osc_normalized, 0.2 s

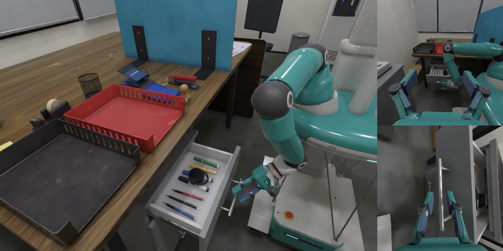R 399 -308 527, 45 -62 -64, -1 -72 69, 30. L 428 77 979, 6 -100 -7, -100 -6 -3, 96. Camera 863 -265 1184, -71 -37 -61, -43 90 -4

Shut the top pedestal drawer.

[0.026, -0.061, -0.057, -0.011, 0.005, 0.005, 0.38, 0.000, 0.000, 0.000, 0.000, 0.000, 0.000, -1.00]
